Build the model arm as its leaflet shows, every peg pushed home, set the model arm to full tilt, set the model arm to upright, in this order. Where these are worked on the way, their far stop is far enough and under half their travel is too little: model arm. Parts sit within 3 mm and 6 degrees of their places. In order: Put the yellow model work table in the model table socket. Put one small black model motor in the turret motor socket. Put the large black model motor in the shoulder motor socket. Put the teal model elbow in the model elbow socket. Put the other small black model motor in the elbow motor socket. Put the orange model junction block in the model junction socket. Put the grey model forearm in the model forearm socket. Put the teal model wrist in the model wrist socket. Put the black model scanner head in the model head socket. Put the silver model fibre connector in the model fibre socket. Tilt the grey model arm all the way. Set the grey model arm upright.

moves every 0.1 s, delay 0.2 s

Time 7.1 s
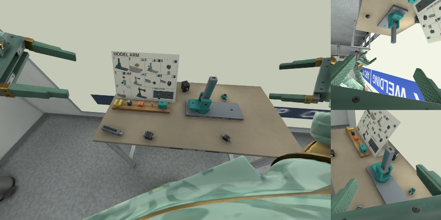C553 R587555326438550560547462580110e567482307 L440536308584546529477483596110e367554241 E482552

hold
L501499500
L503497501499500498500
L506495502498500494500e501502502
L510491503497500490500e501502502
R500499499 L513486505496500486500e503503504
L516482508494499482500e504504506
L517479510491498479500e505505508
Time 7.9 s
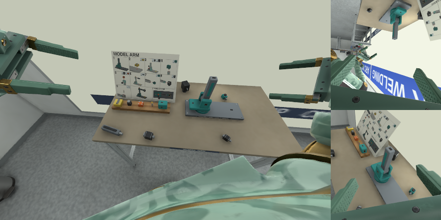C553 R587555326438550560547462580110e566482307 L442534309588540527475488596110e368554242 E482552

L516474513488498475500e506506509
L514471518486498471500e508507511
L511469523483497468500e509508511
L506469529478495466500e509509511
L500472536474494464500e510509512
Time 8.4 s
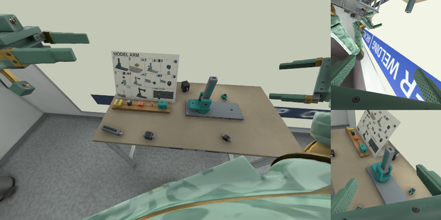C553 R587555326438550560547462580110e566482307 L451521316596505526474517595110e371557247 E482552

L494478544471494462500e511510513
L488487552467493461500e513510513
L483501559462492461500e514510513
L478516563460491461500e514510512
L474533565458489462500
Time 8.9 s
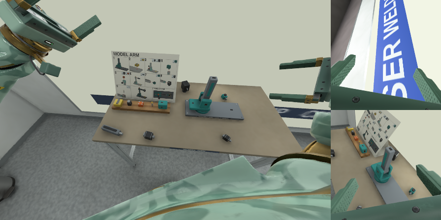C553 R587555326438550560547462580110e566482307 L450509338580461546496573568110e377561254 E482552

L472551564456487464500
L469566559455485466500
L468578550454483468500e513508510
L468586538455482471500
L471592524456482474500
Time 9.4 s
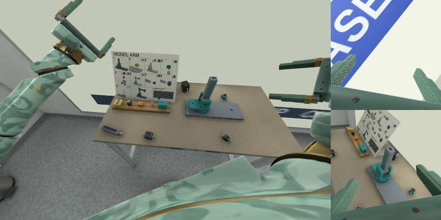C553 R587556326438550560547462580110e566482307 L436531372539474588549587504110e384565261 E482552

L473592511458481476500
L477589498460481479500
L483581487462483483500
L488572480465485486500
L492562476469486488500
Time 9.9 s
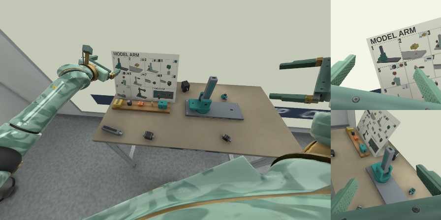C553 R587555326438550560547462580110e566482307 L421579383508538592588541475110e391569265 E482552

L496551474473488490500
L498540474477491492500
L500532476480493494500
L500524480484494496500
L500517485488496497500
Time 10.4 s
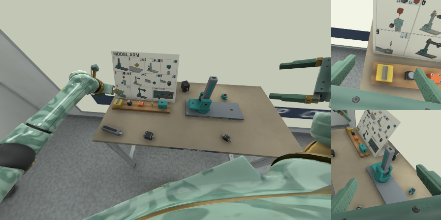C553 R587555326438550560547462580110e566482307 L418611370503580560598508484110e396572267 E482552

L501510490492498498500
L501504495
hold
hold
hold
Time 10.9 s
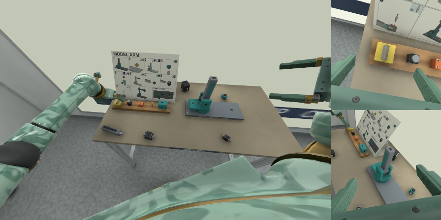C553 R587555326438550560547462580110e566482307 L418619362504590544600500490110e398572268 E482552

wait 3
L500499500
hold
L500499499
hold
L500500500
L499504502500499500500
L499509504500499500462
L499518509
L498526513
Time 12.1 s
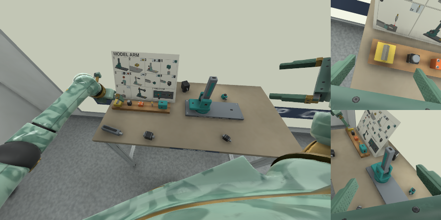C553 R587555326438550560547462580110e566482307 L418620363504590544600500491110e398572269 E482552

L499526514
L500521514500499501500
L501514511
L501510508
L500507505500500500500
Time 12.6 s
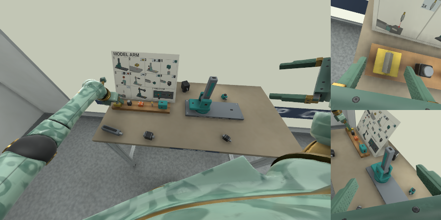C553 R587555326438551560547462580110e566482307 L418632369504590543600500491072e408572274 E482552

L500504503
hold
L500500501
hold
L500499500
